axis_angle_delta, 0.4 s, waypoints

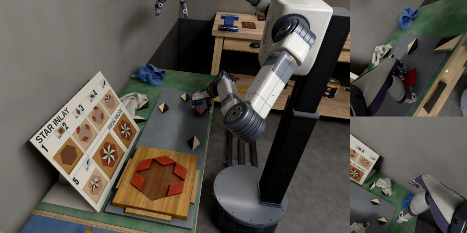R 516 70 443, 0 0 -100, 100 0 0, 96, tips 15 -12 123, 21 106 124, 4 106 125, -13 107 122, -28 104 102. L 358 107 25, 0 0 -100, -90 43 0, 23, tips 16 -20 107, 17 -73 108, 6 -44 70, -10 -40 62, -21 -39 56. Camera 305 1139 711, 13 -80 -58, -98 -19 4

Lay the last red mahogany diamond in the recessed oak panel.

right position: 0.0 0.0 0.0
left position: 1.1 5.9 4.0; rotation: -0.08 0.02 1.00 10.7; gripper: 0.8; thumb: 0.0 -0.8 -0.2; index: 0.1 0.9 -0.3; middle: 0.0 0.0 -0.4; ring: 0.0 -0.1 -0.2; little: 0.0 -0.1 -0.2
